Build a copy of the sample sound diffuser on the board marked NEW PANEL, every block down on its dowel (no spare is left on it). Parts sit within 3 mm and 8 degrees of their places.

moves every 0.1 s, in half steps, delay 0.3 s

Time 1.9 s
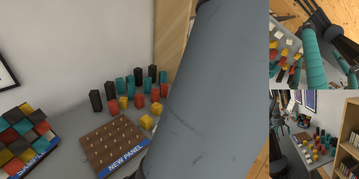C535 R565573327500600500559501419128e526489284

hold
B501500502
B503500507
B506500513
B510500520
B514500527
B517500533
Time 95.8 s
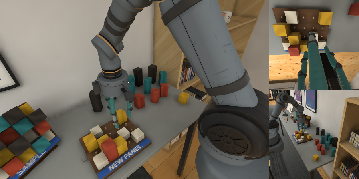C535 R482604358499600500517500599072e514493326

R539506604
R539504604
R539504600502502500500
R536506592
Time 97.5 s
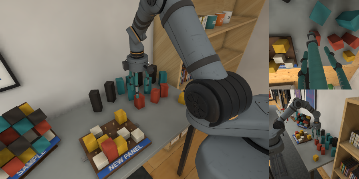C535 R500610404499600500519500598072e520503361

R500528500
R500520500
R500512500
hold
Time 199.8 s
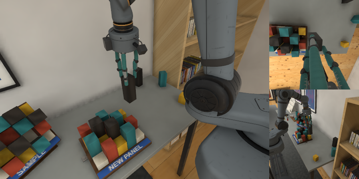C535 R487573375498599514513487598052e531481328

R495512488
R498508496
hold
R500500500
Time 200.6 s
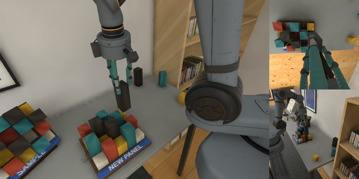C535 R483574365498599514515487598052e530481324

R502506506496506504500
R502510502
R500514498
R500520498
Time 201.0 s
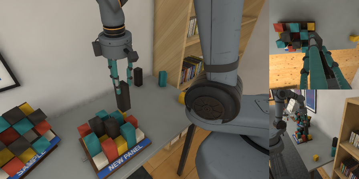C535 R483575366496599511519490598052e530481325

R498528500
R496530500
R498528500
R500524498
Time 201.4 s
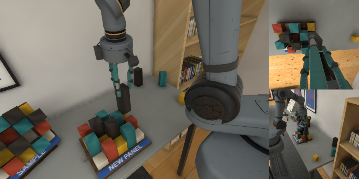C535 R483579366496599511519490598052e529482326

R502526498
R502530496
R502528496
R502524498
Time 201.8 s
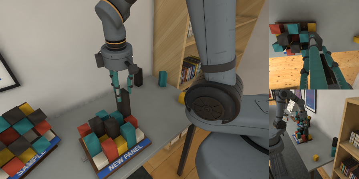C535 R483585366496599511519490598052e526483327

R502526502
R502530504
R502528502
R500524500
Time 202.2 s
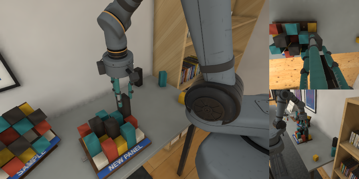C535 R483592365496599511519490598052e524484329

R498518498
R498518496
R498520498
R500520500
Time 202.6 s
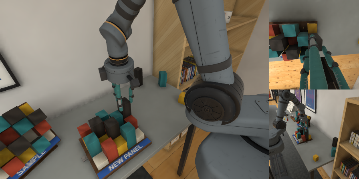C535 R483597366496599511520490598052e521485331

R500520500
R500518500
hold
hold
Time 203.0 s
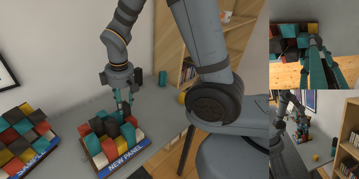C535 R483602365496599511520490598052e518486332

R500502500
hold
R500502500500500500519
hold
R500502500
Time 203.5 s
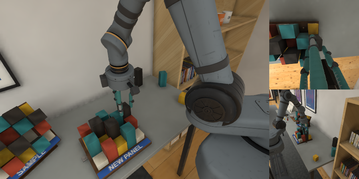C535 R483603365496599511520490598052e517487333

hold
hold
hold
R500500500
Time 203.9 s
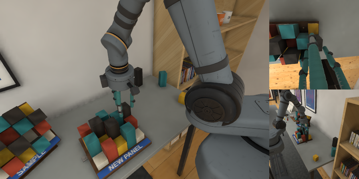C535 R483603365496599511520490598071e517487333

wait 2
R500490500
R500480502
R500470502
R500464506
R503464522500496500500
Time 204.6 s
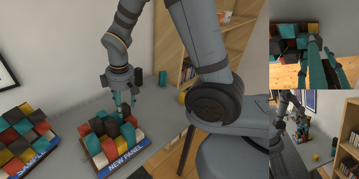C535 R483602365496599511520490598072e519486332

R507468540500492498500
R510476563502486498500
R512482583502482500500
R515488595502480500500
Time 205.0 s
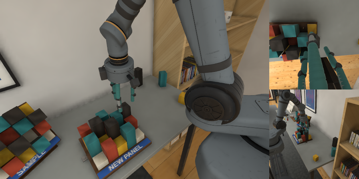C535 R484594369496599511518489598072e523484333

R517494601502480498500
R517500603502480498500
R515502603502478500500
R517504603504478500500
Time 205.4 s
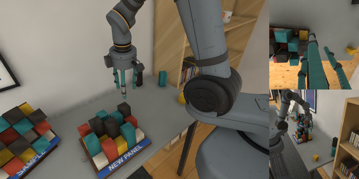C535 R487591387495599512504488599072e525486345

R517504603504478500500
R517504601504478500500
R515504603504480500500
R517504605504480500500
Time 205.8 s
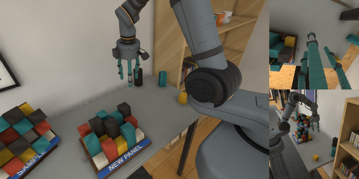C535 R491591409495599512487487598072e526491361

R517502603504478500500
R517502603504478500500
R515504601506478500500
R515506597506480500500
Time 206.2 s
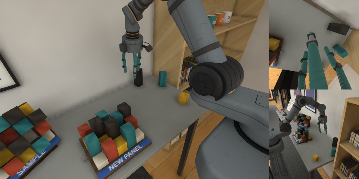C535 R495592431494599513472486595072e528499377

R512504589504482500500
R511508573504486502500
R506514554504490502500
R502514532
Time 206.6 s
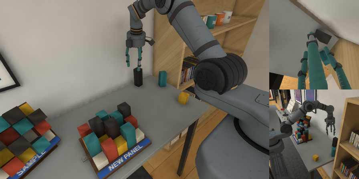C535 R499593453493599514456484589072e531512393

R499514514502498500500
R498508504
hold
hold
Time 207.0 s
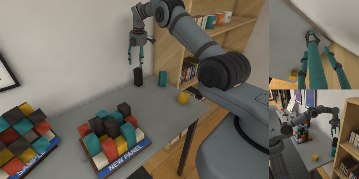C535 R500595463492599515451483585072e532520399

hold
R500516502
R500532502500498500500
R500538502
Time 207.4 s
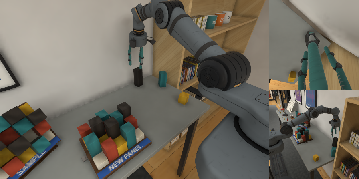C535 R500596463492599515451483585072e532520399

R500532500
R500526500
R500520500
R500512500
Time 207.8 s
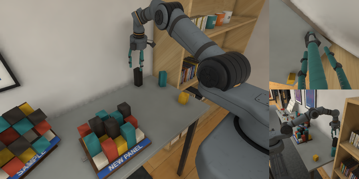C535 R500603463492599515450483585072e531522400

hold
hold
R500500500500500502461
hold
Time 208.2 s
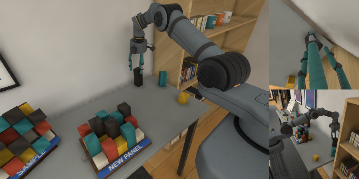C535 R500606463492599515450483585072e531522400

hold
hold
hold
hold
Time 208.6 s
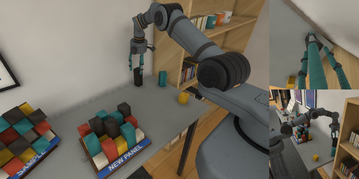C535 R500606463491598515450482585063e531522400

hold
hold
hold
hold
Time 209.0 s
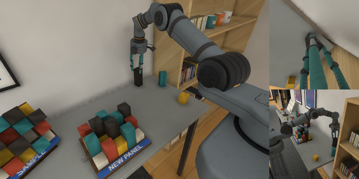C535 R500606463491598515450483585053e531522400

R500490500
R500478496
R495462484
R488452465500502500500
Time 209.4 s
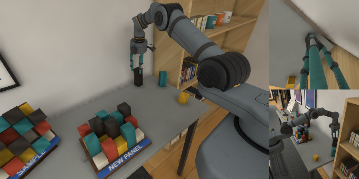C535 R500606463491598515450483585052e531522400

R478446439500504500500
R472448420e481432431
R470452406500504498500
R467458400498506498500
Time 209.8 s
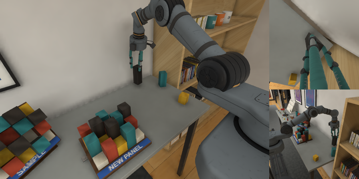C535 R498598458491598516451482585052e531512393

R467462400498504498500
R467464402498504498500
R467466400498504498500
R465466398498504498500
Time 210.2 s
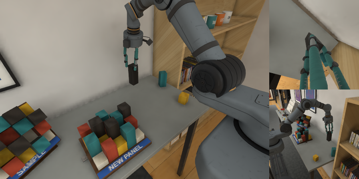C535 R491588438491598517454481587052e527498375

R465466398498506498500
R465466398
R465466398498504500500
R465466398498506500500
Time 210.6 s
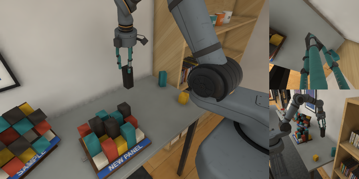C535 R483580416492598517457482588052e525490359

R467466400
R467466400500504498500
R467468404500504500500
R470472414500504500500
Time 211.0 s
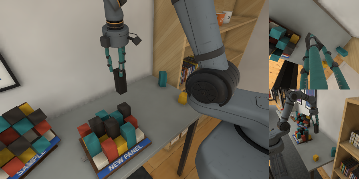C535 R476573394492598516460482590052e524485344

R475482432498504500500
R482492449
R490506471
R495512486
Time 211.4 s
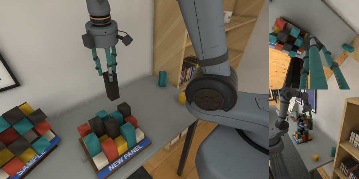C535 R469566374493598517463482591052e523484333

R498508494
hold
R500500500
hold
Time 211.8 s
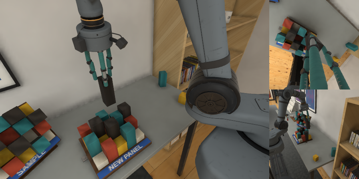C535 R467568369493598516464482591052e523484331

hold
R500506500500498498500
R500512500498496498500
R500516500498496498500
R500520500
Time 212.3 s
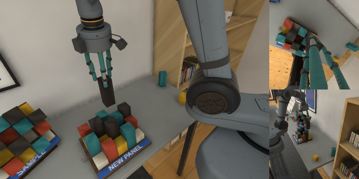C535 R466568369493598516463482591052e522484331

R500526500
R502530500
R502528500
R502524502
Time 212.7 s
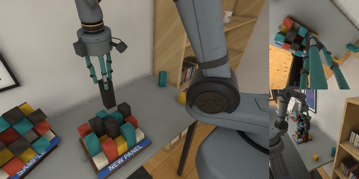C535 R466572369494599515461484591052e521485332

R502526500
R502530500
R502528500
R502524498
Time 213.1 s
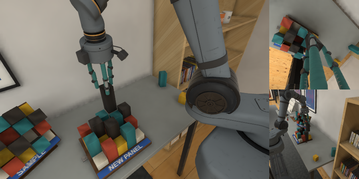C535 R467578369494599515461484591052e519485333

R498526496
R496530496
R496528498
R500524498
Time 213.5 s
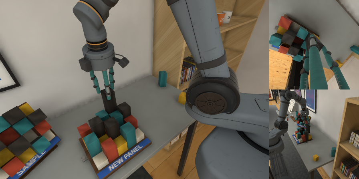C535 R467585369494599515461484591052e517486333

R502528500
R502534500
R502536500
R500534500
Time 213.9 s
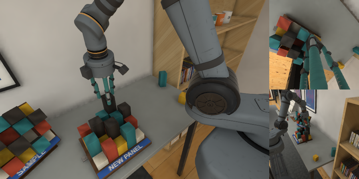C535 R466591368494599515461484591052e514488334

R502530500
R500524500
R500520500
R500516500
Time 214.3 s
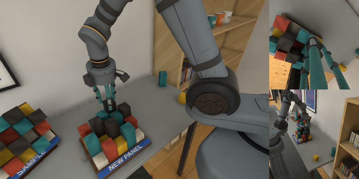C535 R466599369494599515461484591052e511490336

R502510500
hold
hold
hold
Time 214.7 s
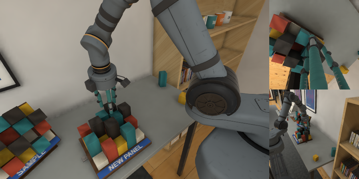C535 R466603369494599515461484591052e509491337

R500504498500500500520
hold
hold
hold
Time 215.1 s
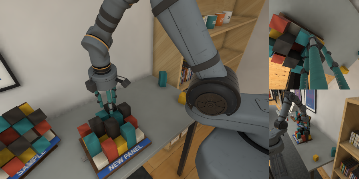C535 R467603369494599516462483591052e510491337

R500504500
hold
hold
hold
hold
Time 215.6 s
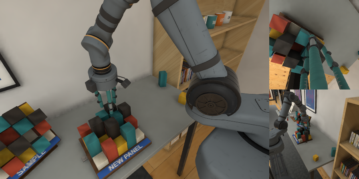C535 R467603369494599516462483591056e509491337

hold
hold
hold
R500490500
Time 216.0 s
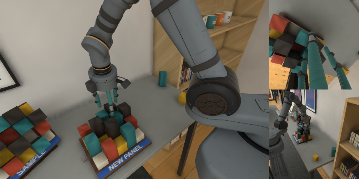C535 R467603369494599516462483591072e509491337

R502478500500500500540
R512460495498500500540e525484482
R523444488496500498540e539478479
R538430475492500497540
R554424470487500493540
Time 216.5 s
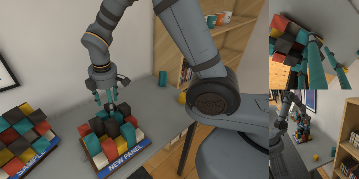C535 R468599368494599515462484591078e512489335

R560426468485500493534
R556432468487500493500
R546446471489500493500
R535464478490500495500
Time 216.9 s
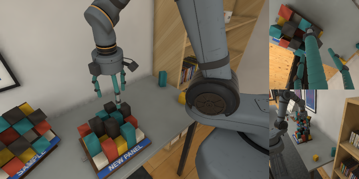C535 R478583362496600507461492592112e526483330

R523488488
R514504495496502496500
R506506498
R502504498
